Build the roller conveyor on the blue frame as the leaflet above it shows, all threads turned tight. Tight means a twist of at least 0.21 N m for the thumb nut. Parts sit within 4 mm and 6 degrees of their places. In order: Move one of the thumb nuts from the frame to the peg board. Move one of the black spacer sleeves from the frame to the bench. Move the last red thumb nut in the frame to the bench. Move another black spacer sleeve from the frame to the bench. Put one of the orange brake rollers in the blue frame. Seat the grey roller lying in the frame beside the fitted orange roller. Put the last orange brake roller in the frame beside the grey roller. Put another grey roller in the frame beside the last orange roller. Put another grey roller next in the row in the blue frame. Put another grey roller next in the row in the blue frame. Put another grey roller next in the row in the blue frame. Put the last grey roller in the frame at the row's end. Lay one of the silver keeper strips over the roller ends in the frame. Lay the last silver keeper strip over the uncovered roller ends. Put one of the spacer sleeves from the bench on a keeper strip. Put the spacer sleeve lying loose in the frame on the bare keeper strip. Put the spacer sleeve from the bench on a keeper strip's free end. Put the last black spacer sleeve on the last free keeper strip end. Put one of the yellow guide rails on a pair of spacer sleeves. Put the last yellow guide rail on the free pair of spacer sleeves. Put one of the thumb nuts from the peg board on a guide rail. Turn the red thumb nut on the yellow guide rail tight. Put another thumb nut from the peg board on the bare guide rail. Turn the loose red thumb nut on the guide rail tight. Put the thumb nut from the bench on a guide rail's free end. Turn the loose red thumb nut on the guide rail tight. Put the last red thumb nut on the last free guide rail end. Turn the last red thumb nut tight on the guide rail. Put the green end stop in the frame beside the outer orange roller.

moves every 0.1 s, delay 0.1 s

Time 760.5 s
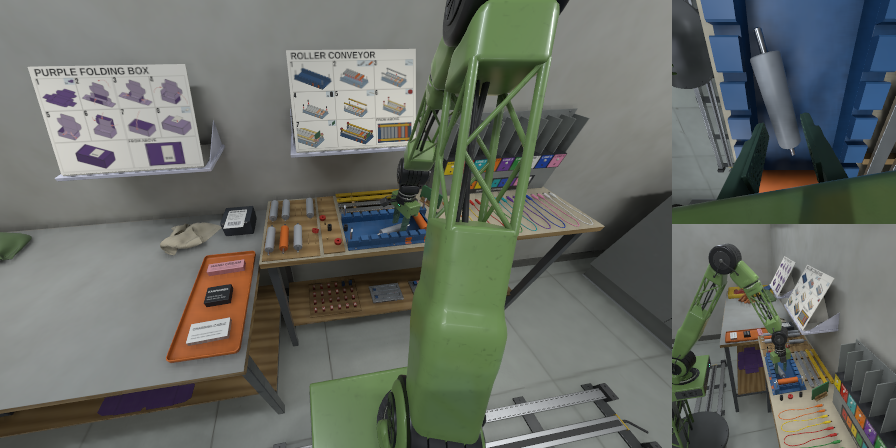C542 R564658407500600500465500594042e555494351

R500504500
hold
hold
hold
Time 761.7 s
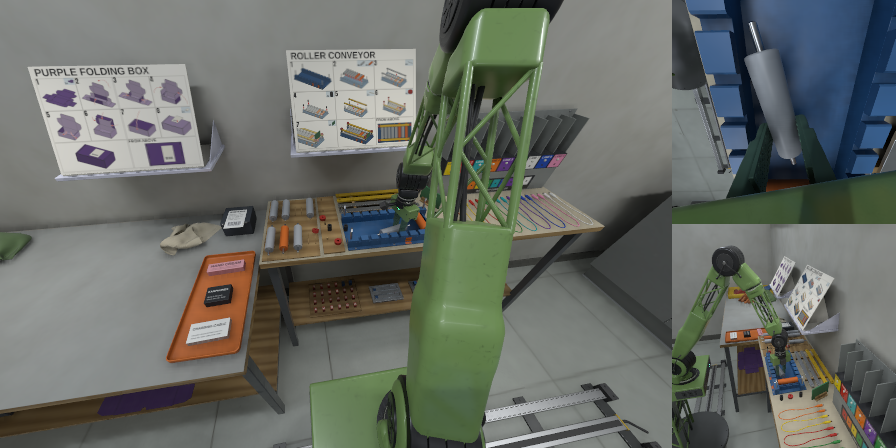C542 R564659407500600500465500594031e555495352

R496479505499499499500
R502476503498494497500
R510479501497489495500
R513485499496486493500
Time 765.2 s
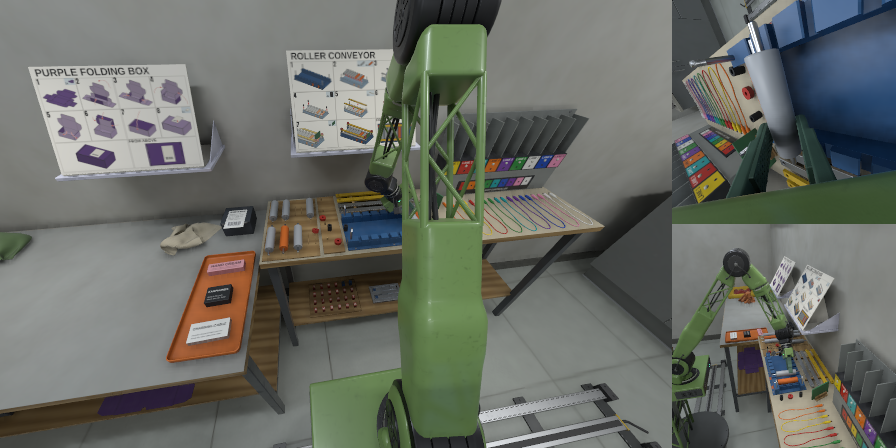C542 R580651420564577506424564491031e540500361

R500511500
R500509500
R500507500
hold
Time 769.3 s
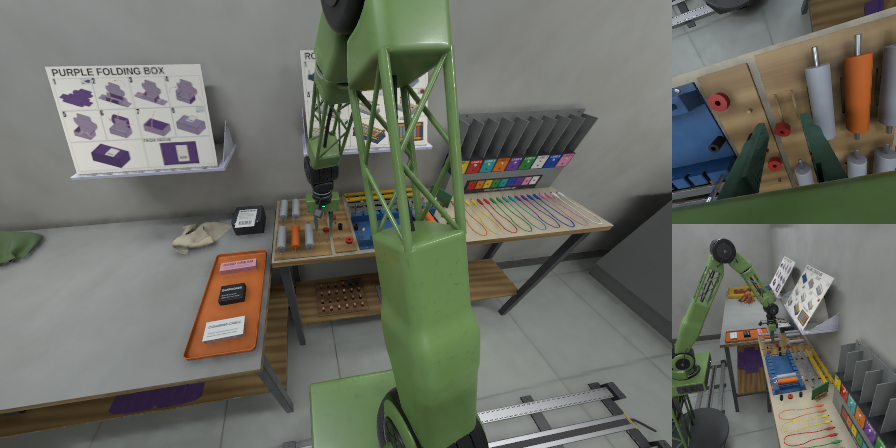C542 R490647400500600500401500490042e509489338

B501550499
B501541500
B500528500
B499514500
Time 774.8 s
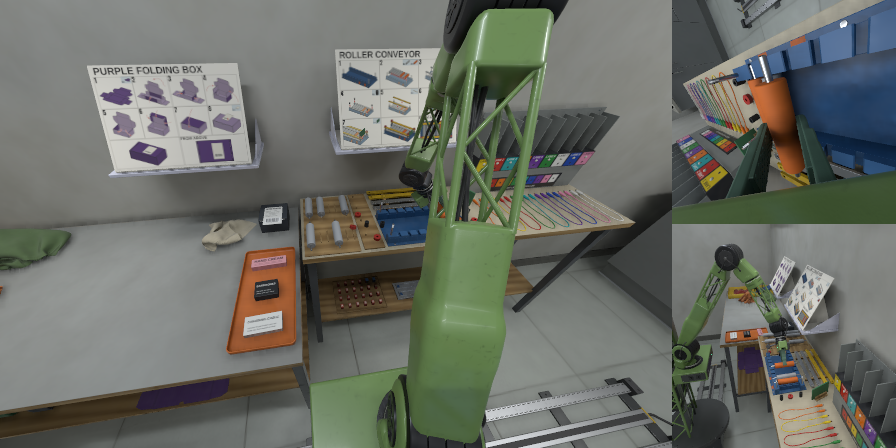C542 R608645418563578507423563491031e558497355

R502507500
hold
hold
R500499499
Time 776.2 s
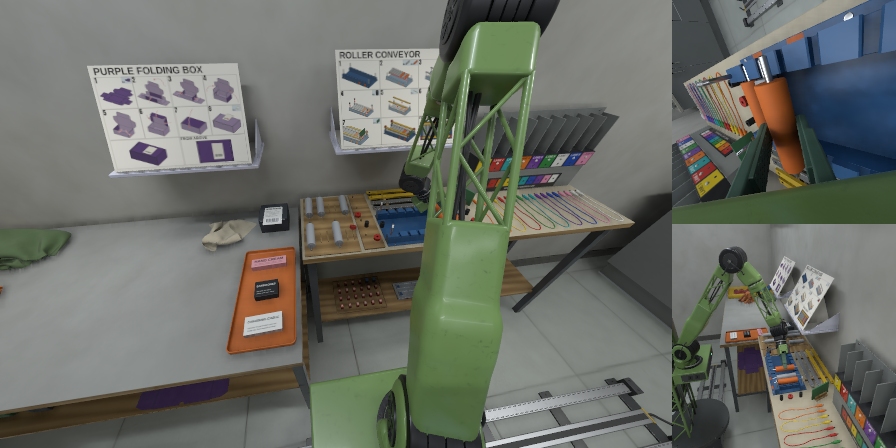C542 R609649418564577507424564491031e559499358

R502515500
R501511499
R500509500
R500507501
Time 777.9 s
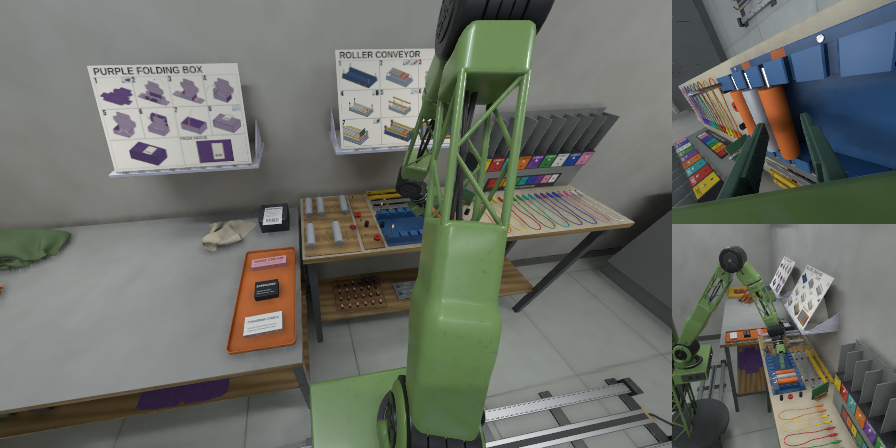C542 R600649412560579511421561493042e554495352

R444499500505497510500
R443499509506497509500
R443500512506497509500
R443500514505497509500
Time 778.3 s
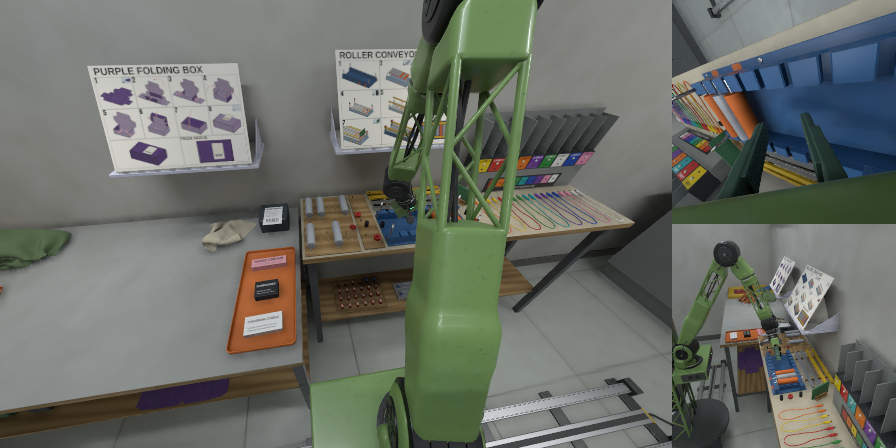C542 R577649413549584521414551494042e543491348

R443498513506497509500
R442498514506497509500
R442498513506497510500
R442499514506497510500
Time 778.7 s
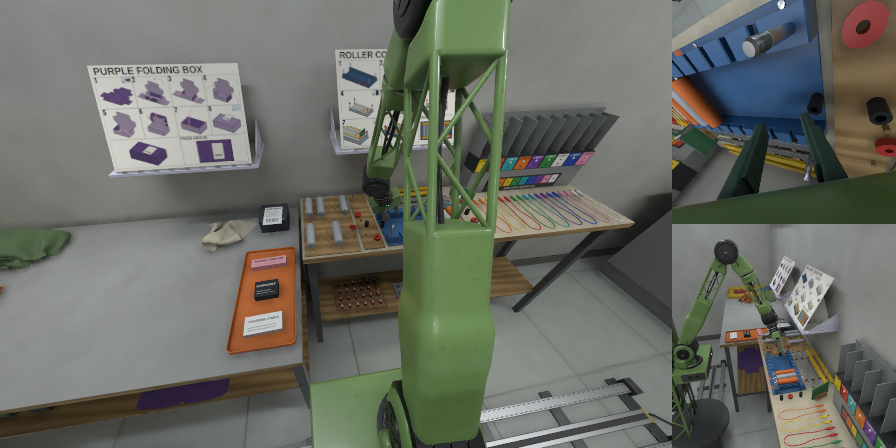C542 R552648419537588531409541494042e532490345

R443498515506497509500
R443498518506496509500
R447498522506496509500
R453498527505497509500
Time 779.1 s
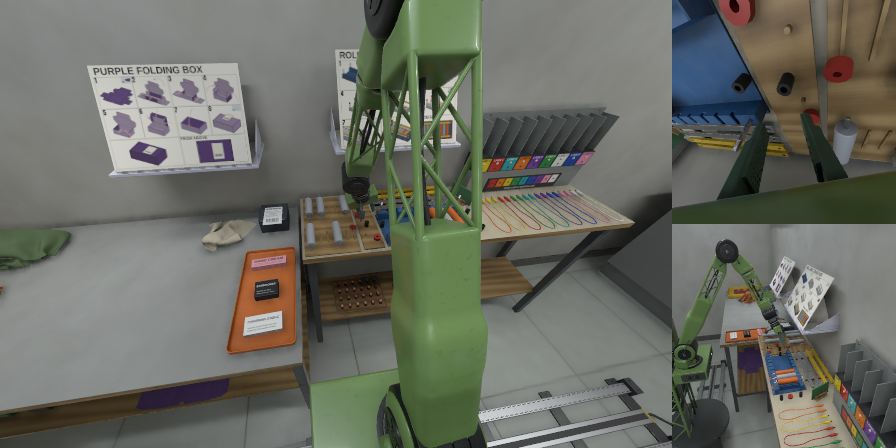C542 R528647427524588540405529493042e523491345

R462498530505497508500
R472499529504498507500
R482499524503498505500
R489499517502499503500
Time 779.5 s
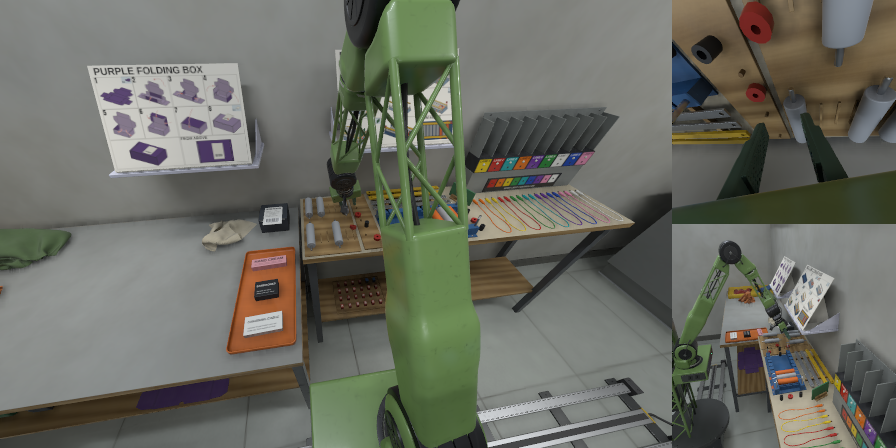C542 R514647439514587546402520492042e519494349

R494498509502499502500
R497499505
hold
R500500500
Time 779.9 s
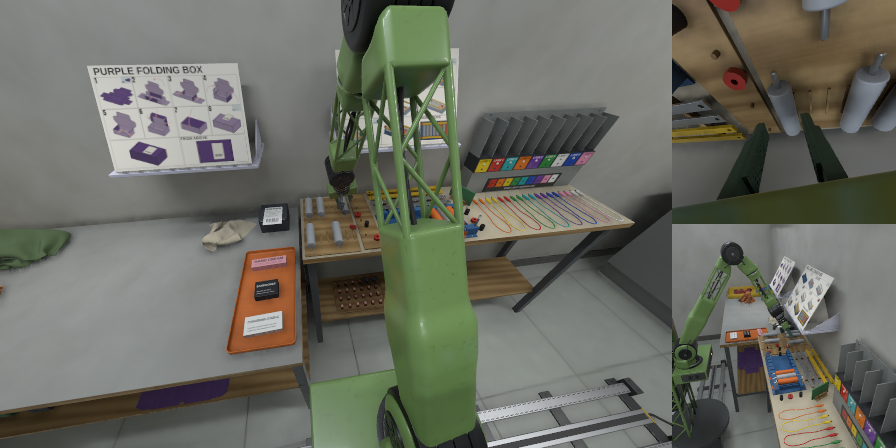C542 R512646442511587549402518491042e519495350

hold
hold
hold
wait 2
R500509505
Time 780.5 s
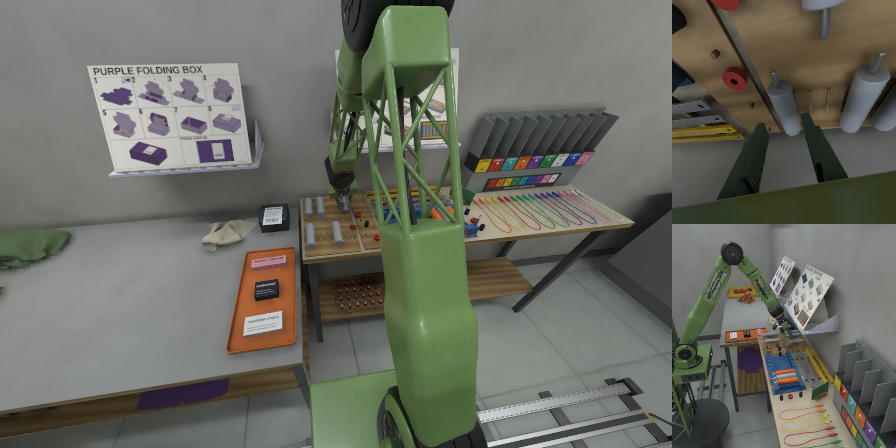C542 R512646442511587549402518491042e519495350

R500519509499500500500
R500524510
R501519508
R501514506
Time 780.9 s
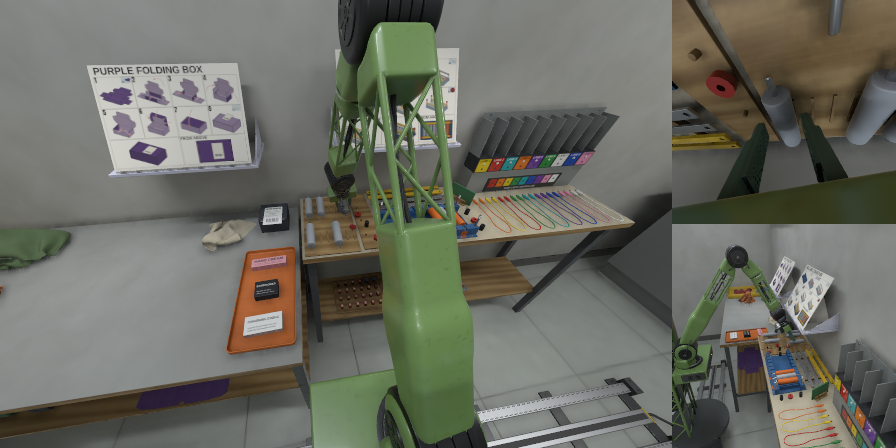C542 R512655446511587548402518491042e518500358

R501510504
R500504501
R500502501
hold
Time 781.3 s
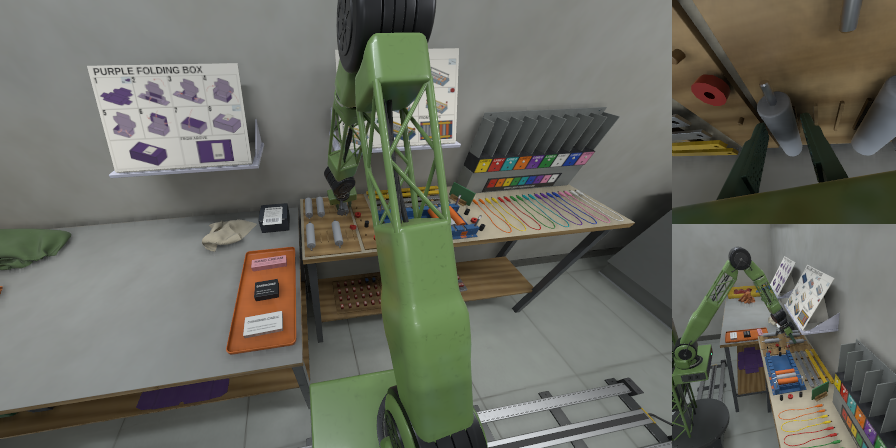C542 R512657447511587548402517491042e518502361

hold
R500500500500500500480
hold
hold
hold
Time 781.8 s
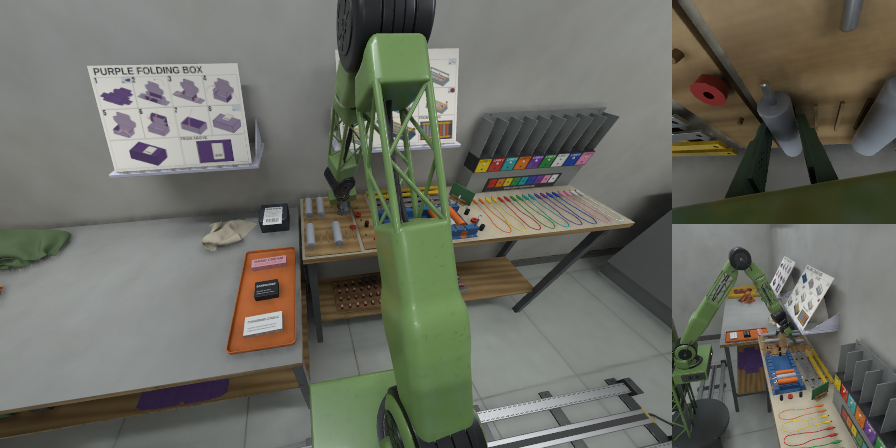C542 R512658447511587548402517491031e518502361

hold
hold
R500498499
R501487498
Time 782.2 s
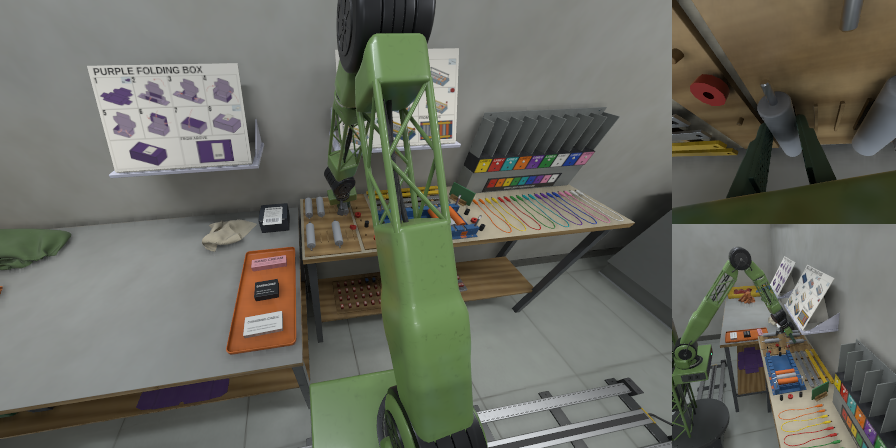C542 R512657447511587548402517491031e518502360

R504474495500500499500
R510463486501500496500
R516457478501500494500
R522456473501500493500
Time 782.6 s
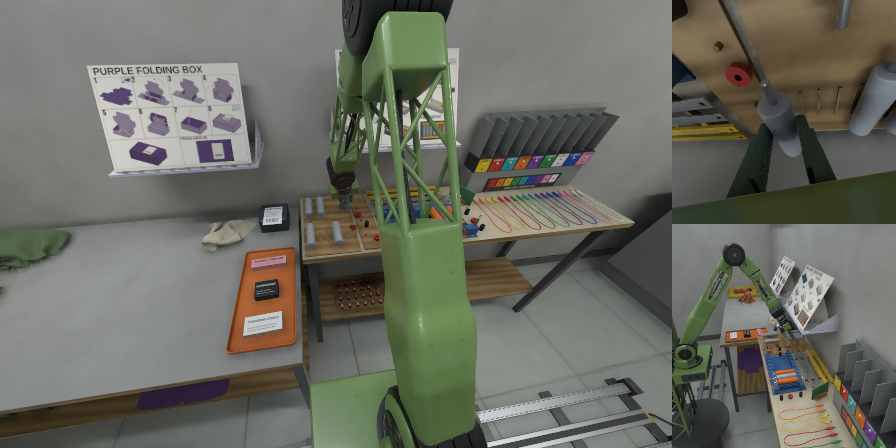C542 R516643441515586549403522491031e520493347

R528460473501500492500
R538472476501500491500
R549484480501500491500
R555497486501500491500
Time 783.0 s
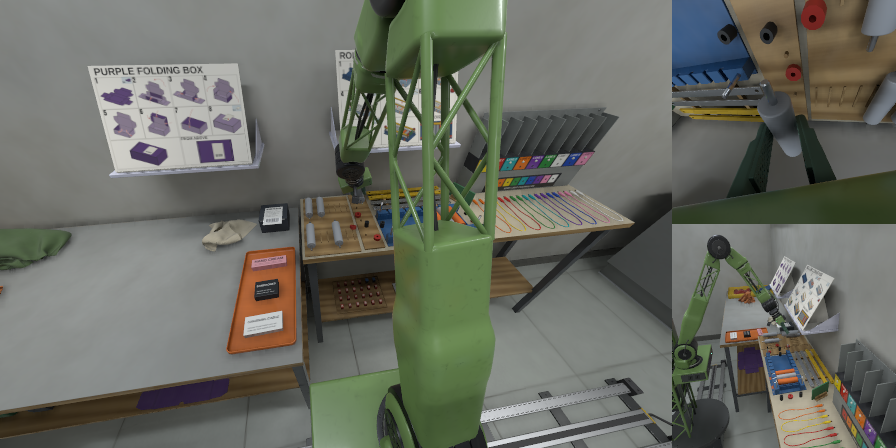C542 R532630431525583550407534490031e527484333

R557504489501500491500
R556507491501500492500
R557507490501500492500
R557507490501500492500
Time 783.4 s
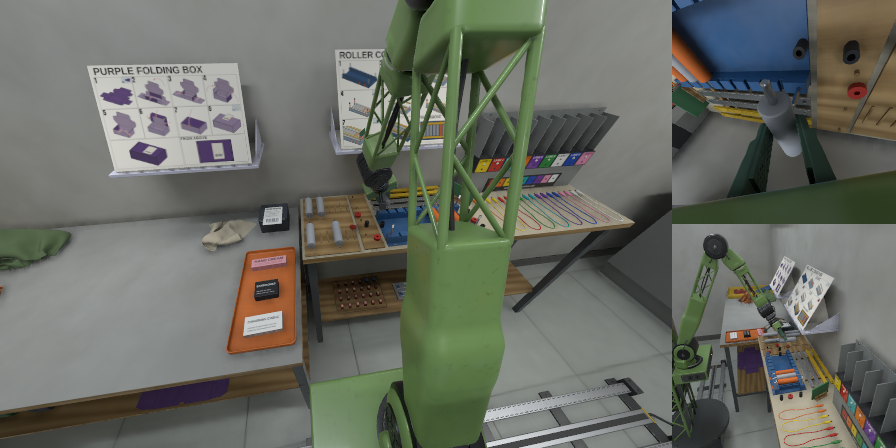C542 R556632425535579551411545490031e537484333

R557508491501500492500
R557508490501500492500
R555509490501500492500
R551513490501501493500
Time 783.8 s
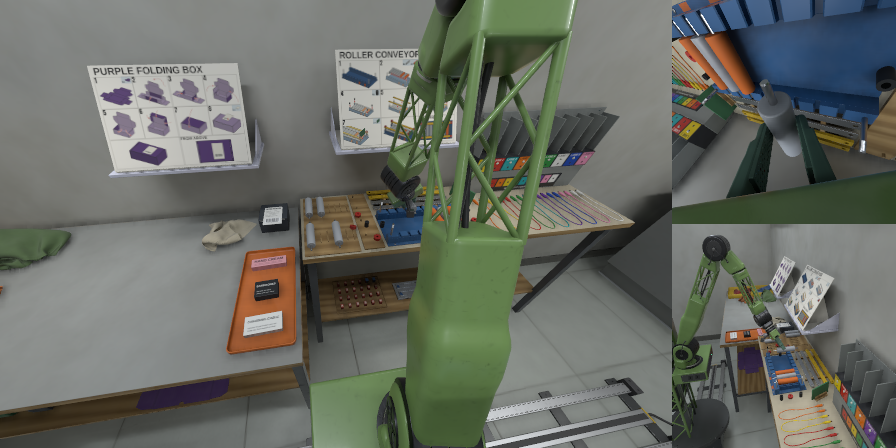C542 R580636420543574552417555490031e548485337

R546517491501501493500
R536519492501500494500
R526518494501500495500
R516515495501500496500
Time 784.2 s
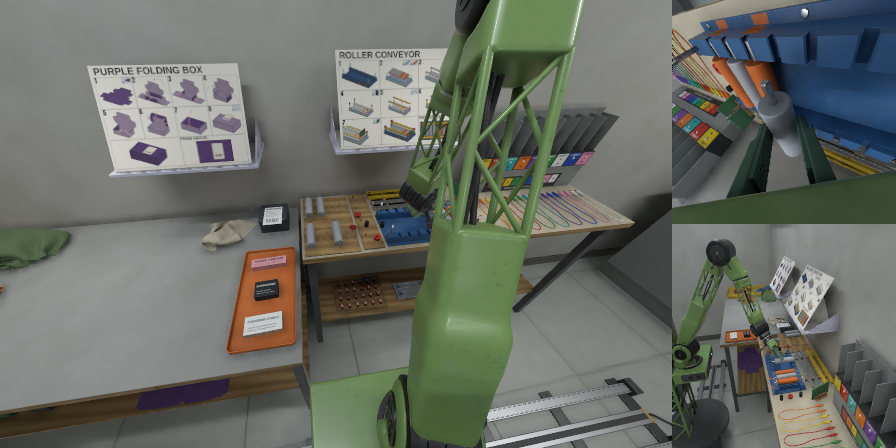C542 R596643416550569552422562491031e557491345

R509511497
R504505499500500499500
hold
hold
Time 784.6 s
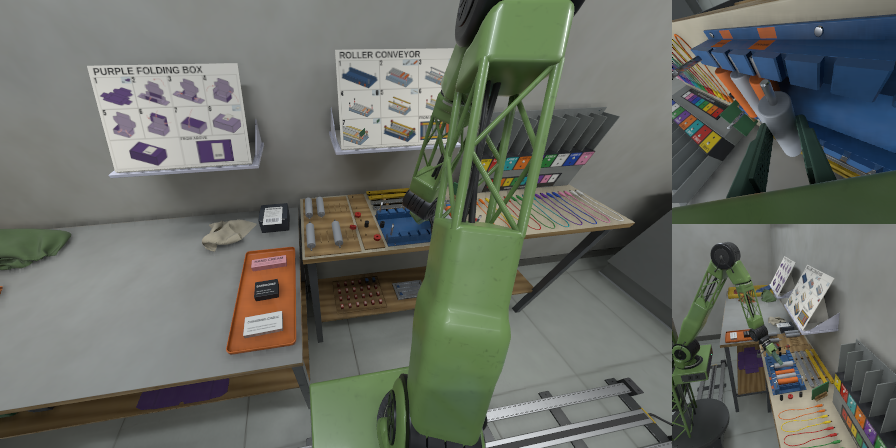C542 R599646415551568552424564491031e559493348

hold
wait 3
R500507499
R501513499
R501515500
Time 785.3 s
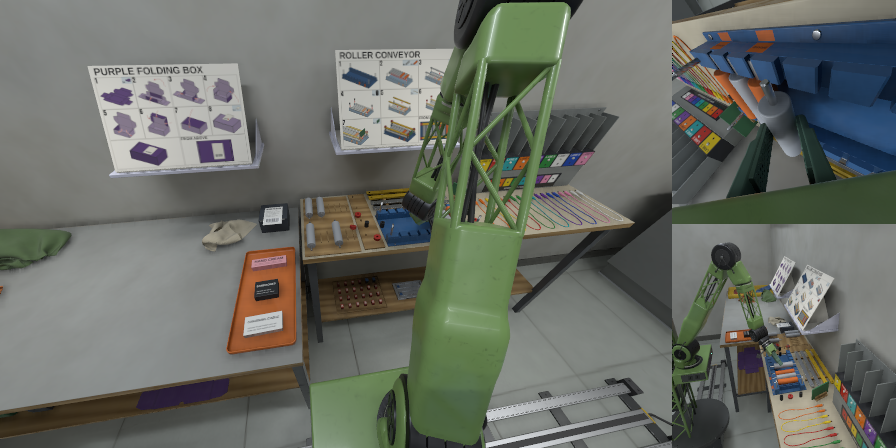C542 R599649415551568552424564492031e560495351

R500512499
R500509500
R500506500
R500503500
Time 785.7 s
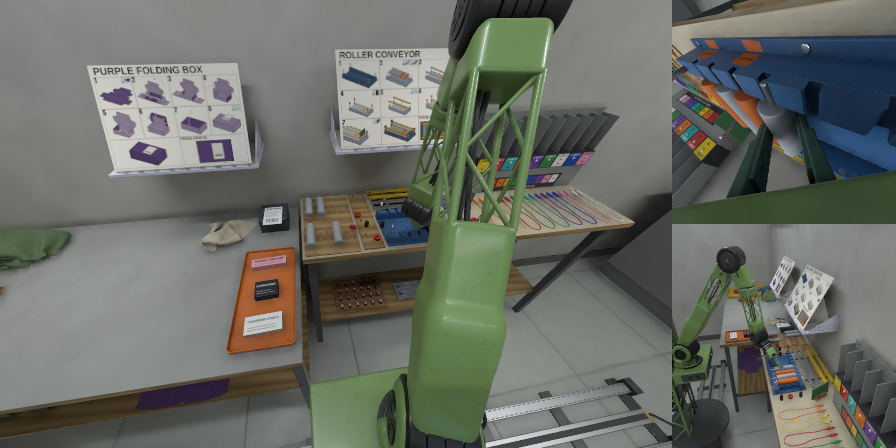C542 R599653415551568552424564491031e561498355

hold
R500500500
hold
R500500500500500500511
hold
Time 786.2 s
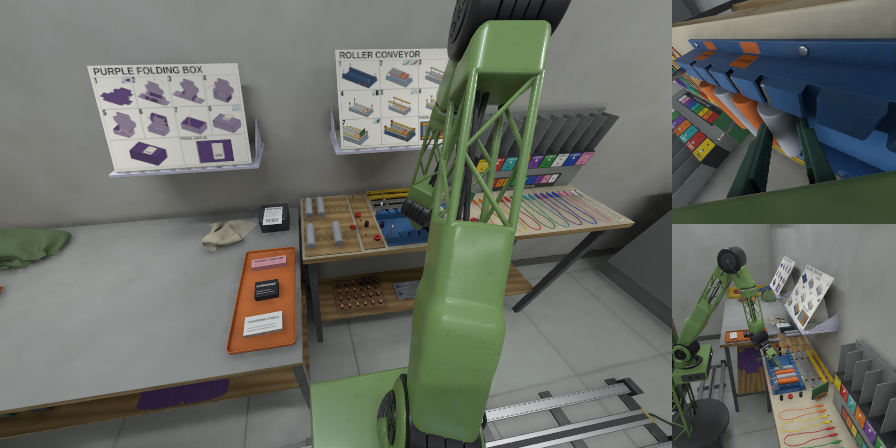C542 R599654415551568552424564491031e561498356

hold
hold
R499499499
R495492495
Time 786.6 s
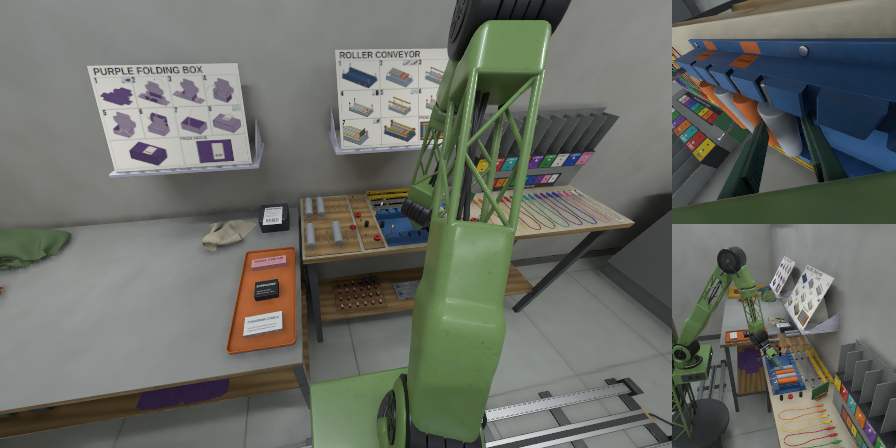C542 R599654415551568552424564491042e561498355

R488484490499500501500
R475478489497501504500
R463479490494502506500
R456487492492503508500
